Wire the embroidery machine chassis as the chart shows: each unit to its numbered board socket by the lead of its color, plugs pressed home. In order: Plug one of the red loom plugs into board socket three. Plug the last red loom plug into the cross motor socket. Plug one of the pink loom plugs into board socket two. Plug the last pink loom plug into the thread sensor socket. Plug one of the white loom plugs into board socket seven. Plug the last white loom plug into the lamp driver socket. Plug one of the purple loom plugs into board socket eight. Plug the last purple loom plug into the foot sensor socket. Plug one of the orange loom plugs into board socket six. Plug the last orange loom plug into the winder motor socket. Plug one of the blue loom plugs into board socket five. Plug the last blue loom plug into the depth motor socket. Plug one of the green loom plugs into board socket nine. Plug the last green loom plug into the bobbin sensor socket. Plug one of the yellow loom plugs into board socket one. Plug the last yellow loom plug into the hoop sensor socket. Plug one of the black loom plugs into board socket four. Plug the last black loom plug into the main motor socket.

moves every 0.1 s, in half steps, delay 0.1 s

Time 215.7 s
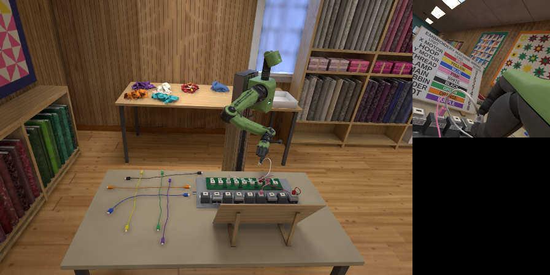C528 R592698556478578441462437432003t515533624i516557626m507545563r490543556e543651615

hold
R505480487495508489500t503514495
R508460473491516476500
R504450455485524467500
R492448439484530463500
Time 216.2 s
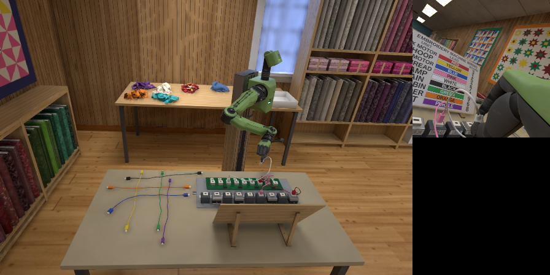C528 R593694553481577439453439437003t516534624i516557626m507545563r490543556e543656616

R473454421486538461500
R455466414490542463500
R440480416494544464500
R432494422497544465500
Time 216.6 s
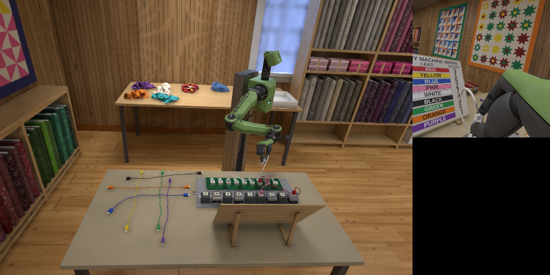C528 R588684537486576437422452459003t516534624i516557626m507545563r490543556e550666615

R433512429501544463500
R438530440505542462500
R453556453508538462500
R468576467510534466500t501513496
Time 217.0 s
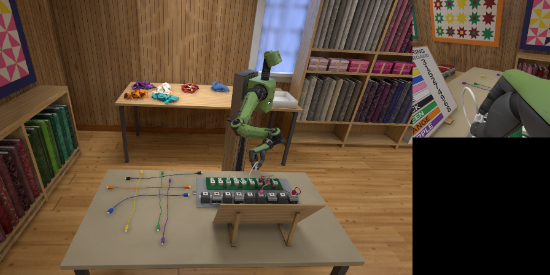C528 R575687521489582443403478488003t516534624i516557626m507545563r490543556e563671610

R484584483506520478500
R492576494503508492500
R496546501
R497514503
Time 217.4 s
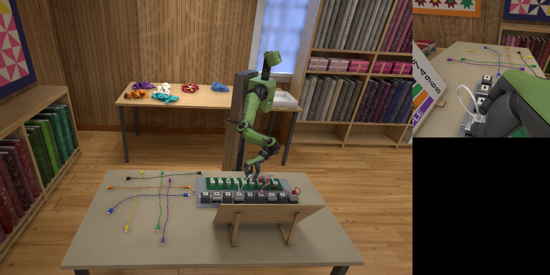C528 R571704516495586450400496503003t516534624i516557626m507545563r490543556e572675608

hold
hold
R505518487494494497500
R509538478490488495500
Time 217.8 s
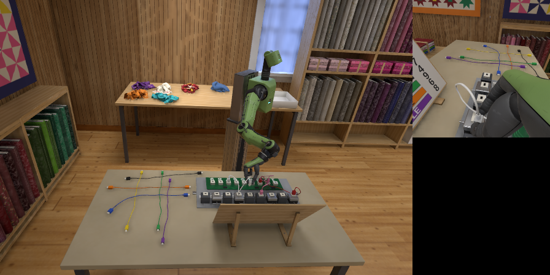C528 R571706516495586449400496503003t516534624i516557626m507545563r490543556e572675609

R509546483492490497500
R503540492494494497500
R501524499
hold
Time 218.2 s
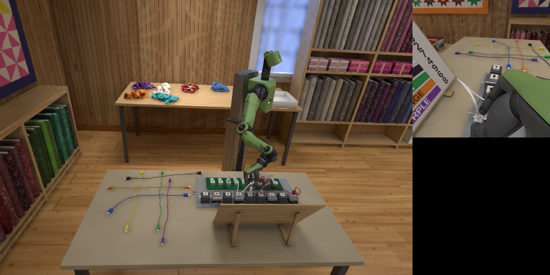C528 R572715513500583444400498497003t516534624i516557626m507545563r490543556e572678610

hold
hold
Rt500513496
hold
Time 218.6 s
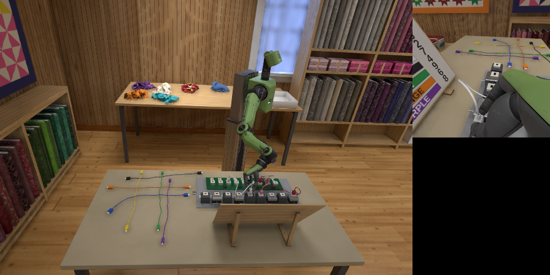C528 R572716513501583444400498496003t516534624i516557626m507545563r490543556e572679611

hold
hold
R500504500500498503500t501517494i503482493
R499508501500494503500t501518494i503481493
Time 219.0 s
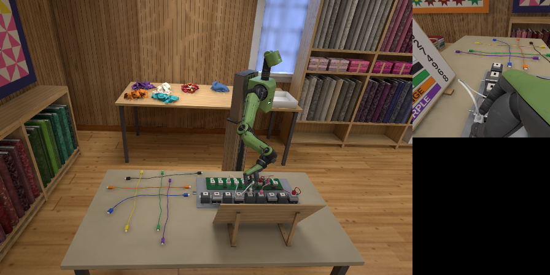C528 R572716513501583444400499496003t515534624i516557626m507545563r490543556e572679611

R499508501
R500508500t502518494
R503506503
R505506506
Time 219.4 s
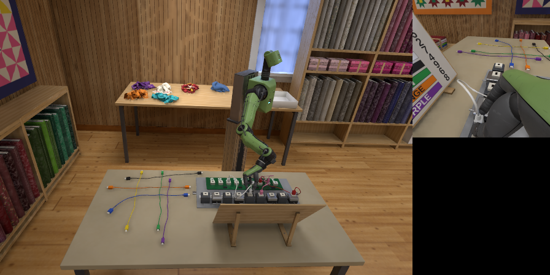C528 R572717513501583444400497494002t515534624i516557626m507545563r490543556e572679611

R505506506
R504506507
R507506507501500501500
R505504506
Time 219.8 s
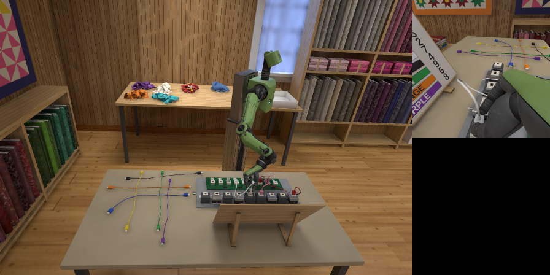C528 R573717514501583444400497494002t515534624i516557626m507545563r490543556e571680612

R501504504
R499504501
R499504499
R499506496
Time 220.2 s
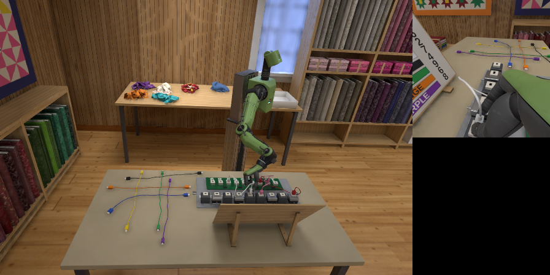C528 R573717514500583444400496494002t515534624i516557626m507545563r490543556e571680612

R499508496500498500500
R499510496500496500500
R499512499
R499512499501498501500
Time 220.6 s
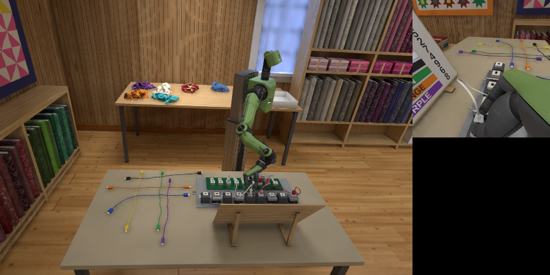C528 R573718513501583444400496492002t515534624i516557626m507545563r490543556e571680612

R500512500
hold
hold
hold
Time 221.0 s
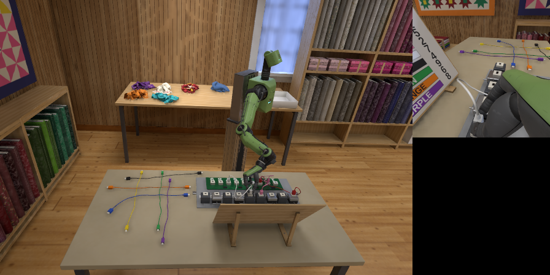C528 R573718513502583444400496491002t516534624i516557626m507545563r490543556e571680612

R499514501501498501500t502526489i505473486
R497518500501496501500t503531486i507468483
R497520500501496501500t503532485i507468482
R499522501501496501500t502532485
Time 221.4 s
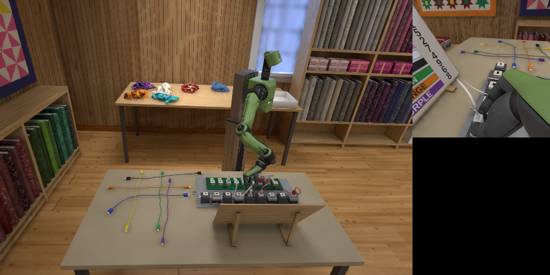C528 R573718513502582443401495490002t517534624i516556626m507545563r490543556e570681612

R500524500503496503500
R499528499504496502500
R497530500504496502500
R499526499503496503500
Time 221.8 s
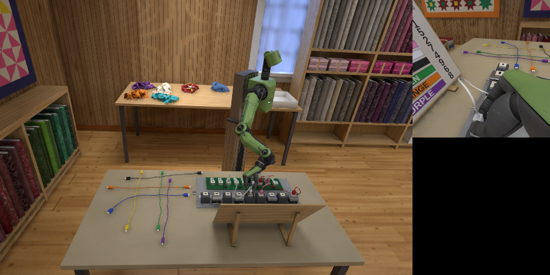C528 R573720513503582444401494487001t517534624i516556625m507545563r490543556e570681613

hold
R499526499
R499526499503500500500
hold
Rt501524490i505475488
R499516499504504499500t500508498i501491497
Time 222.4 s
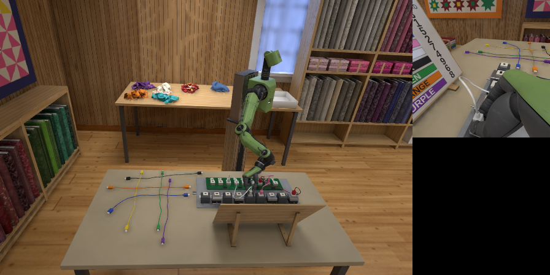C528 R573720513503582443401493485001t518535624i516557626m507545563r490543556e569681613

R499506501503510497500t500499500i500501500
R497504500t500498500i500502500
Rt500497500i500503500
R499502501t500497500i499504500
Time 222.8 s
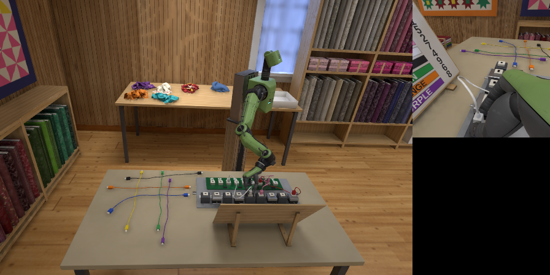C528 R572720513502583444401495489005t518532624i516559626m507545563r490543556e570681612

Rt499495500i499506500m500498503r500498504
Rt498496500m500499503r500497506
Rt498499500m500499507r500498508
Rm500500504
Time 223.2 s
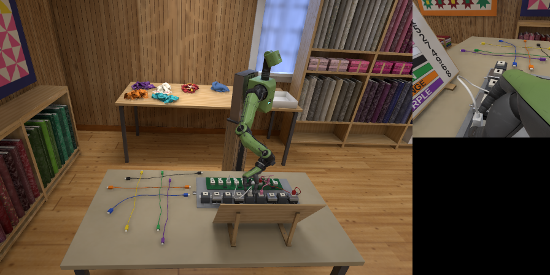C528 R572721513502583444401495489012t516527624i515565626m507544566r490541560e570681613

R501496504501502501500r500500504
R502486523507508504500m499500502
R501472545512512510500
R499444564515516516500m500500502r500500501
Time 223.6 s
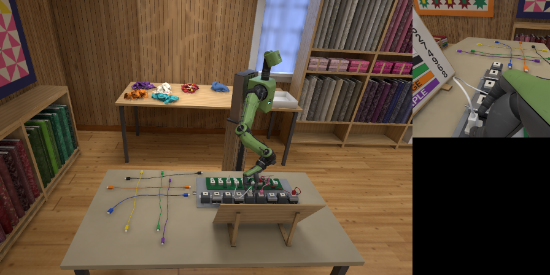C528 R572719517498585447401493493011t516528624i515566626m506543570r490541565e570681613

R499422572514516520500t499497500i500502499m500500502
R499428566508496529500m500500502
R501450554505474537500i500502500m500500502
R509478538505460537500m500500502
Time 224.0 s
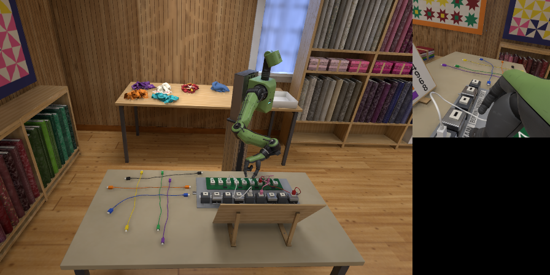C528 R572705531480586453403475494015t515526624i515567625m506543572r490541566e563678614

R519498529505456534500
R523508525506460527500e454478516
R522508520507468519500
R512504513504482510500
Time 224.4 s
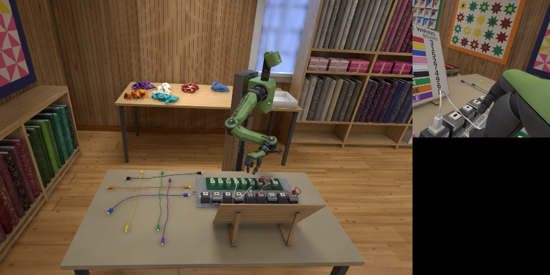C528 R575703537476582449418454465016t515525624i515568625m506543574r490541566e551674617

R505504506
hold
hold
hold
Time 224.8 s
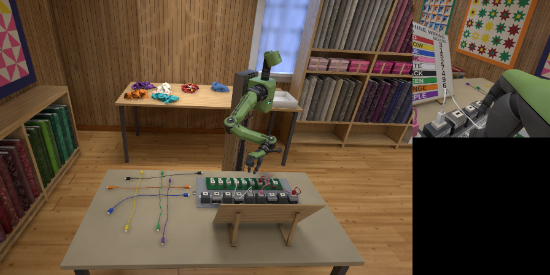C528 R576704538476582449421453460016t515525624i515568625m506543574r490541566e549672618

R500490500e500488500
R500474500e499472501
R501458501e500460500
R501450501e499454499
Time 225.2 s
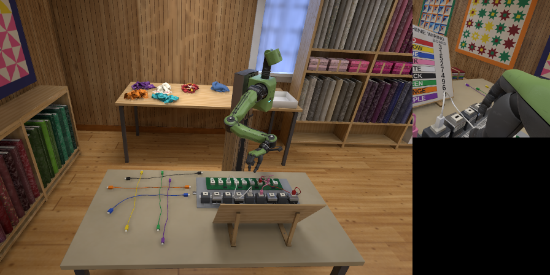C528 R576700538476583449421453460016t515525624i515568625m506543574r490541566e549670618

R499450501e499452499
R499456501e499454501
R500468500e499460501
R500484500e499480501
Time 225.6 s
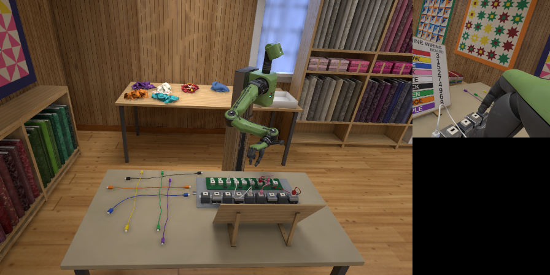C528 R576690538476582449421453461016t515525624i515568625m506543574r490541566e549659618

hold
hold
hold
hold
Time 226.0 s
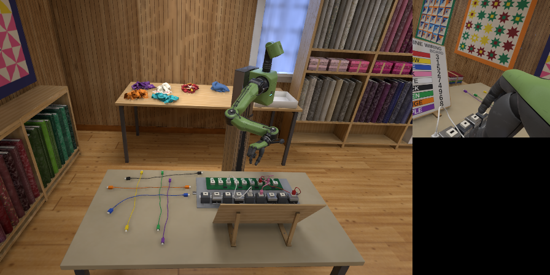C528 R576689538476583449421453460016t515525624i515568625m506543574r490541566e549657618

hold
B499500504
B498500512
B496500522
B494500530
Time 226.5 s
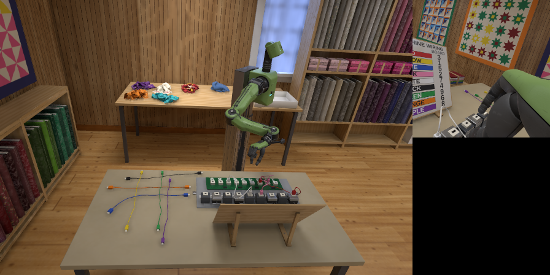C528 R579689538477583448422453459016t515525624i515568625m506543574r490541566e550657618

R503500503 B493500539
R501500501500498500500 B492500547
R503500500 B490499554
B488499561
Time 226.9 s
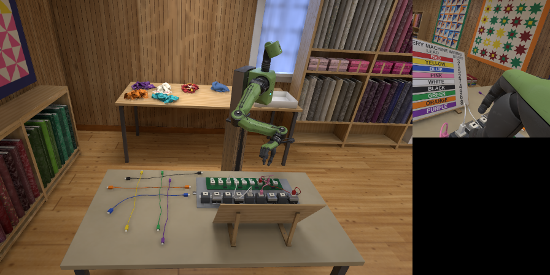C528 R598689538483583446427453450016t515525624i515568625m506543574r490541566e560657614

R501498501 B487499566
B487499571
B486499576
B485499579
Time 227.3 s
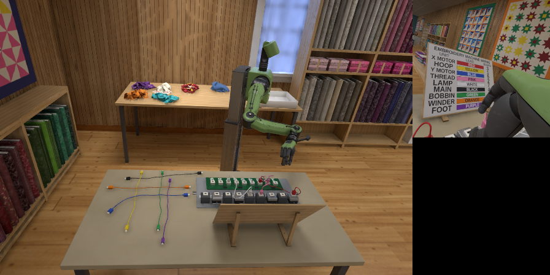C528 R630689543494583444438453437016t515525624i515568625m506543574r490541566e579657610

B485499582
B485499583
B485499583
R501500501 B485499582
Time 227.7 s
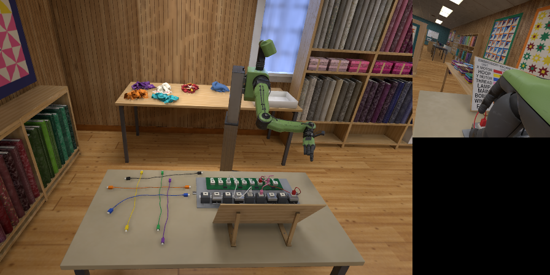C528 R668689558508583444455453424016t515525624i515568625m506543574r490541566e602657611

B485499580
B485499577
B486499574
B487499568
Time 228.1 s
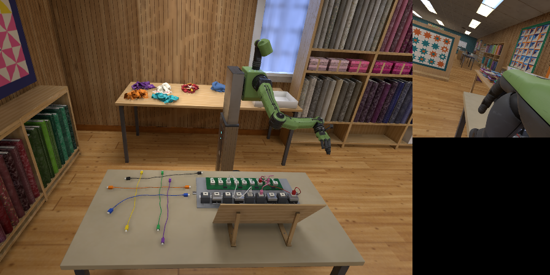C528 R701689581521583448475453416016t515525624i515568625m506543574r490541566e624657616

R500500500 B489499562
B490499555
B491499548
B492499539
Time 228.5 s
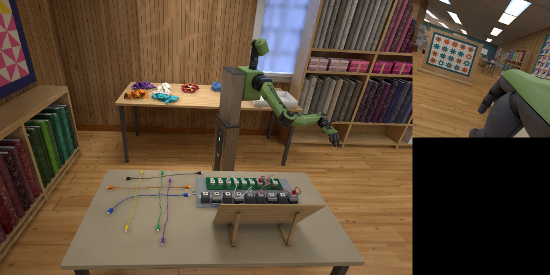C528 R723689605531583453491453412016t515525624i515568625m506543574r490541566e641657625

R499500499 B494499531
B496499522
B497500513
R499500499
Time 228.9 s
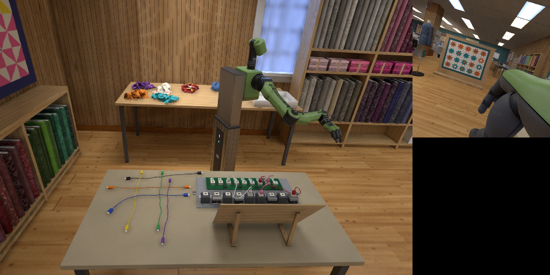C528 R733689619535582456500453412016t515525624i515568625m506543574r490541566e649657631

R499500499 B495500502
B488500504
B479499507
B471499510
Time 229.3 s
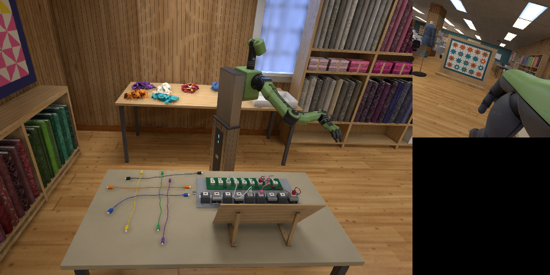C528 R732689620536582456501452412016t515525624i515568625m506543574r490541566e648657630

B463499511
B456499513
B449499517
B444499519
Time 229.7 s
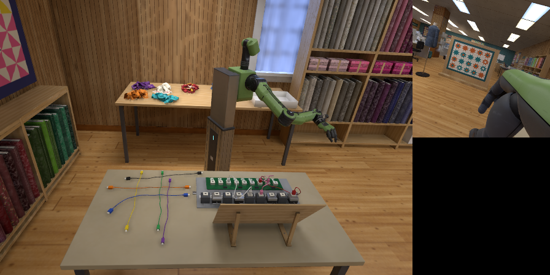C528 R722689619537582457505453412016t515525624i515568625m506543574r490541566e638657626

B439499521
B436498523
B433498524
B431498523
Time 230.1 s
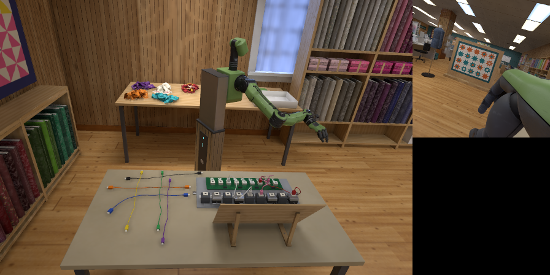C528 R706689617540582460511453413016t515525624i515568625m506543574r490541566e621657618

R500498500 B430498523
B430498524
B431498523
B433499522
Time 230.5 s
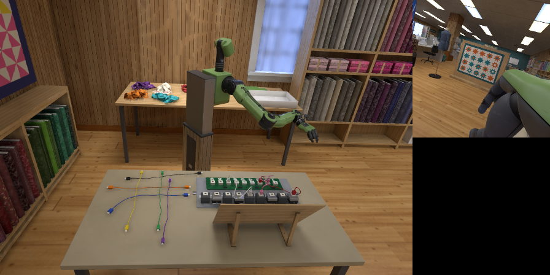C528 R687689612543582463517453414016t515525624i515568625m506543574r490541566e603657608

B437499521
B441499522
B446499520
B451499517
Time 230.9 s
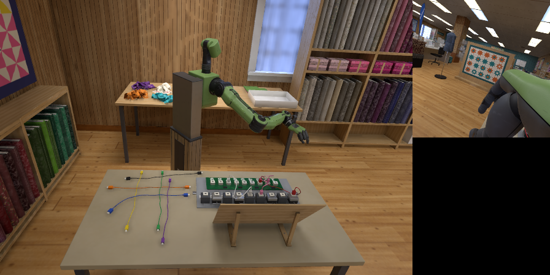C528 R670689607546582466523453415016t515525624i515568625m506543574r490541566e586657597

R500502500500502500500 B459499515
B466499512
R503500503500500500500 B474499508
R503500503 B482500505
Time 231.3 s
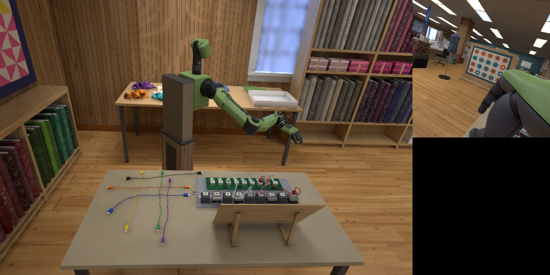C528 R659689603547582469527453416016t515525624i515568625m506543574r490541566e576657589

B490500503
B496500500
B498500494
B497500485
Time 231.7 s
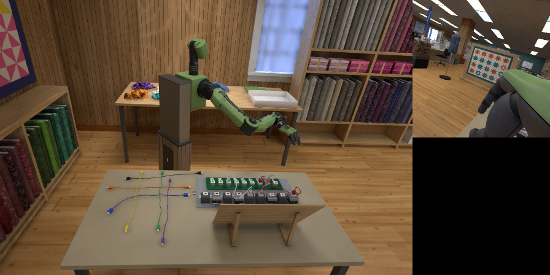C528 R655689600547582469527453416016t515525624i515568625m506543574r490541566e572657585

B494500475
R496498496 B492500465
B490500455
R499500499500500500500 B488500447
